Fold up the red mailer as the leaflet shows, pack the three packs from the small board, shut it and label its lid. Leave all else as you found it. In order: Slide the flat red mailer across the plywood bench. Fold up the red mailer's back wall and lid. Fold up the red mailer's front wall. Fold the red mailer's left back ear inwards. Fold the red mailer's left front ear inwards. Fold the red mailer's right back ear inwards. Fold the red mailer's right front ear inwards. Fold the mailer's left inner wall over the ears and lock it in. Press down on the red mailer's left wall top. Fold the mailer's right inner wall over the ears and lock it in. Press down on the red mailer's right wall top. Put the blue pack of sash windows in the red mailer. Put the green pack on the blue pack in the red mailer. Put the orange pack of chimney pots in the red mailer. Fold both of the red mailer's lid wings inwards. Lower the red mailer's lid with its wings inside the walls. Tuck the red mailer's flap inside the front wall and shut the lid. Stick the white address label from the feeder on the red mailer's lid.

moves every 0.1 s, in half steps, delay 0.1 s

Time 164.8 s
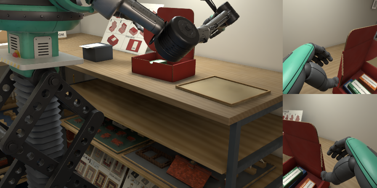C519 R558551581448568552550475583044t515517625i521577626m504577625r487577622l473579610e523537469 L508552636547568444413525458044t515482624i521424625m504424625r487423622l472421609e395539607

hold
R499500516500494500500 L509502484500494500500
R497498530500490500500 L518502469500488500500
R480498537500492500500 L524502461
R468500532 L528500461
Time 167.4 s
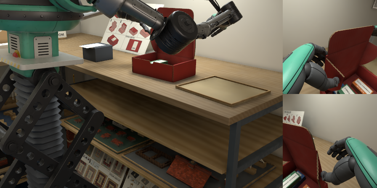C519 R560551588446568550546474585044t515519624i521577625m504579625r487577622l473579609e523535479 L516552624549568446415524453044t516483624i521424625m504423626r487423622l472421609e396542605

R453500516t501494501i500502500
R463502512t502495501 Lt500497500
R480500507t502494500 Lt501498500i500499500
Rt503496500 L500500500
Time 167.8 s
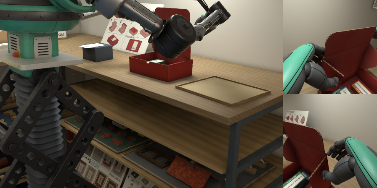C519 R551551591447568550546474585042t513519624i521576625m504577625r487577622l473579609e522537477 L516552624549568446415525453043t515482624i520425625m504423626r487423622l472421609e396542604

hold
Rt504499500
R494500498502502498500t504500500 L496500498502500496500
R482502493506504492500t504501500 L488502497506502492500t502499500
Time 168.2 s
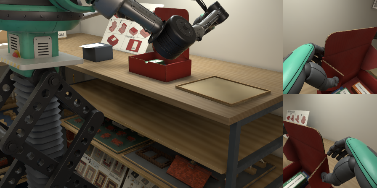C519 R551551591447568550546474585047t514515624i521576625m504577625r487577622l473579609e522538476 L516552624549568446415525453043t515482624i521424625m504423626r487423622l472421609e396542605

R473504489510504491500t503502500 L482502497510504491500t502500500
R471502487513504489500t502503501 L482502495513504489500
R471502487513504489500 L482502495511506487500
R471504487510504491500 L482504495511506487500
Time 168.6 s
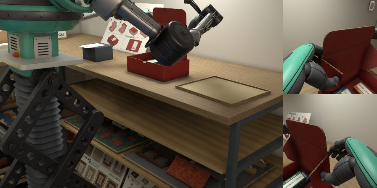C519 R546551590453568556546466582046t516516624i521576625m504577625r487577622l473579609e519542470 L513553623553569450416533457043t516482624i521424625m504423626r487423622l472421609e392543603

R477504489508504492500t502502500 L486502497508504490500i501500500
hold
R496500500t501501500 Lt499500500
hold
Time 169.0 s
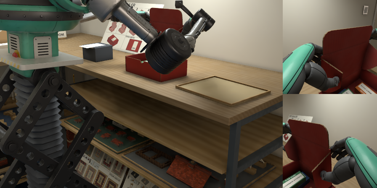C519 R542552587458568561546458578044t516518625i521576625m504577625r487577622l473579609e517545464 L510553623556568452417541462044t516482624i521423625m504423626r487423622l472421609e389545601

hold
L500500500i500501500
hold
Rt500501499 L500500498
Li500502500
hold
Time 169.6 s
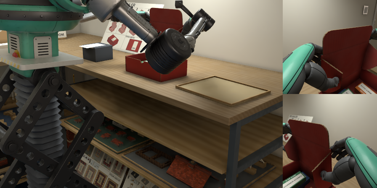C519 R542552588458567561546458578044t515518624i521576625m504577625r487577622l473579609e517545464 L510553623556568452417541462045t515483624i521423625m504423626r487423622l472421609e389545601

hold
R483504485506506494500 L489504489506506492500
R465508472513510487500 L479508479513510485500
R458512468517508479500 L473514473517508479500
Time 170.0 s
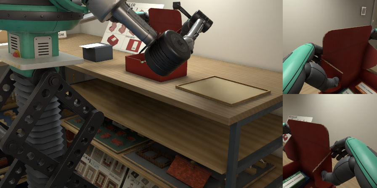C519 R540553586462567564547455576043t515518624i521576625m504577625r487577622l473579609e516546462 L509554622557567453418545465045t515483624i521423625m504423626r487423622l472421609e388546601

R463514472521504475500t501500501 L471516473521504475500e466530462
R467522476523500471500 L471522477523502471500i500503500e468536452
R471526481526500469500 L473528479526502469500
R473532481526500469500 L473532479526500469500i499504500
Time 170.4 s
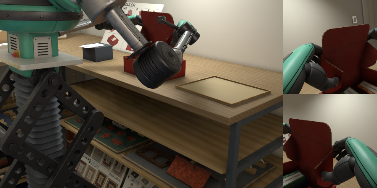C519 R533556580476562574538435566044t515518625i521577625m504577625r487577622l473579609e509551451 L503557617568562461427564476045t515483624i521422626m504423626r487423622l472421609e382552593

R475534481526500469500t502500500 L473536479525498471500
R475538481524502469500i500499500 L473540481525498471500
R477540481524502469500 L475542483526500469500i500505499
R481544481526502469500t501500500 L477546485526500469500
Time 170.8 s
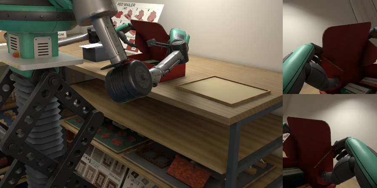C519 R529563576490552585522418553044t515518625i521577625m504577625r487577622l473579609e491562451 L498564613581553473443582489045t515483624i520422626m504423626r487423622l472421609e380561578

R483544483523502471500e416524532 L479546487523498473500
R489530489515502481500e457510516 L486532493515498483500
L496514498
R500504500 Li500505499
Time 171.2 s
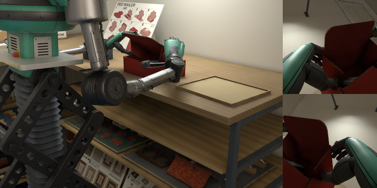C519 R526569573499542591507409542044t515517625i521576625m504577625r487577622l473579609e474567456 L495570611589542481458591501044t515482624i521423625m504423626r487423622l472421609e384566566

hold
R500500502498500502500 L500504500498502504500
R498498500485492511500 L498502502493508516500
R494498498473484519500t501499500i500501500r500501500 L494500504489518529500t501501500i501504500
